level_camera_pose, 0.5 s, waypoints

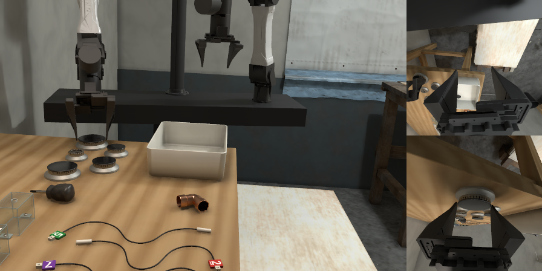R -284 356 1137, 15 77 -61, 97 0 23, 75. L 44 173 1334, -1 100 -2, 99 2 12, 75. Camera 384, 1 29 96, 100 -5 0
R429589534515577439597500523075 L511543583499600498599502512075

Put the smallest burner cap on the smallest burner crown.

R434580530510575435599501516058
